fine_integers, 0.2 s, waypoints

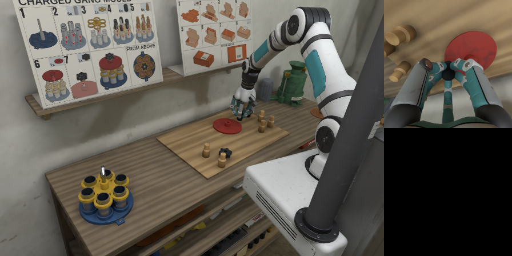R 686 -149 79, 11 -2 -99, 89 44 9, 24, tips 0 -19 146, 19 -6 147, 12 16 147, -12 17 146, -18 -6 147. Base. Camera -305 629 723, 76 -40 -52, -42 -90 7
68601,-14945,7915,16116,25778,582,2387,0,-1913,14639,1927,-609,14673,1193,1622,14669,-1197,1669,14623,-1831,-579,14690,0,0,0

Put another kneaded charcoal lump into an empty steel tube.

65808,-9271,8800,16161,25809,580,952,0,-1113,14240,619,-234,14012,367,512,13977,-465,615,14003,-457,-116,13914,-52,-61,-2
